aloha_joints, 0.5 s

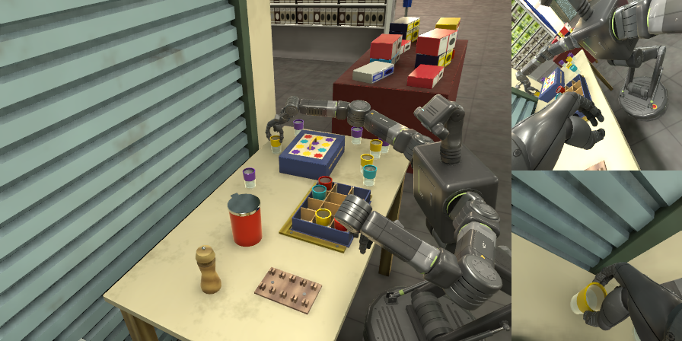R joints 118 58 -110 46 82 -61 30, 616 -635 83, 0 0 -100, 77 -64 0, 50, tips 15 13 124, 24 77 126, 6 78 125, -10 41 58, -21 41 52. L joints 119 62 -83 89 139 -108 -73, 402 296 192, 0 0 -100, 47 88 0, 10, tips 14 -35 124, 24 -60 125, 6 -59 125, -10 -40 66, -22 -39 60. Torso joints 194. Base. Camera 658 1107 970, 4 -85 -52, -100 1 -8
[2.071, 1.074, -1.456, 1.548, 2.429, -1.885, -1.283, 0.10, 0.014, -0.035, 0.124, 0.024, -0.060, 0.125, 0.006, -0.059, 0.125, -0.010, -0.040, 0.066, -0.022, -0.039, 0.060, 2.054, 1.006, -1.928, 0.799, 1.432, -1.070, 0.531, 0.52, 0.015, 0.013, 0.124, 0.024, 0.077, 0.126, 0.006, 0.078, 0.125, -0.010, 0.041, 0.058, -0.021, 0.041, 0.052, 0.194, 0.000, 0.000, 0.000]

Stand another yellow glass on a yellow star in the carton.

[2.071, 1.075, -1.456, 1.550, 2.429, -1.884, -1.283, 0.10, 0.014, -0.035, 0.124, 0.024, -0.060, 0.125, 0.006, -0.059, 0.125, -0.010, -0.040, 0.066, -0.021, -0.039, 0.060, 2.199, 0.943, -1.861, 0.737, 1.401, -1.255, 0.454, 0.36, 0.016, 0.025, 0.123, 0.023, 0.071, 0.125, 0.006, 0.072, 0.124, -0.010, 0.042, 0.057, -0.021, 0.041, 0.052, 0.194, 0.000, 0.000, 0.000]
